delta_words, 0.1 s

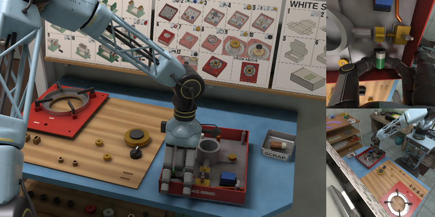R 55 818 926, -3 99 -11, -20 -12 -97, 20, tips 0 -23 175, 30 97 176, 0 20 177, -30 104 173. Camera 857, 0 55 84, 100 0 0

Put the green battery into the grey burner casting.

R down 1 away 1 tipaway 0 close 14t500501500i500500500m500499500r500500500
